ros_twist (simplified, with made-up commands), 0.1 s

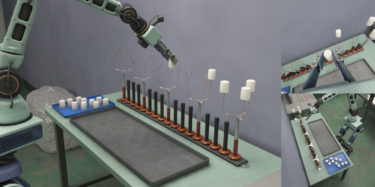R 631 -285 374, 65 -26 -71, -38 -93 0, 32. Base. Camera -505 -1156 696, 70 64 -32, 67 -74 -2

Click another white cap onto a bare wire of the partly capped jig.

twist: {linear: {x: 0.012, y: -0.237, z: 0.050}, angular: {x: -0.02, y: -0.03, z: -0.19}}
gripper: {position: 0.000}
cmd_vel: {linear: {x: 0.000, y: 0.000}, angular: {z: 0.00}}
